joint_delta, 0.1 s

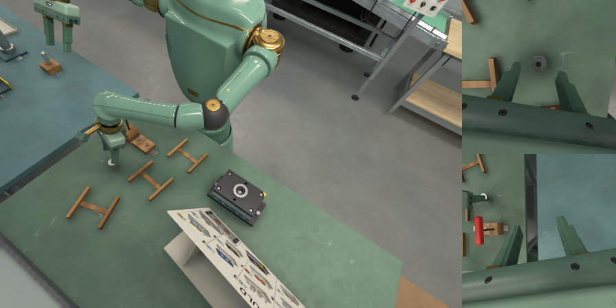R joints 101 64 -65 123 -132 116 9, 465 -272 311, 46 8 -88, 18 -98 0, 51. L joints 87 6 -87 70 -140 94 20, 579 -15 83, 25 -7 -97, -29 -96 0, 52. Torso joints 324. Base. Camera 772 482 798, -52 -20 -83, -54 83 14

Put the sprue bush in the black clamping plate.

L495498499493499494499500 B500500500
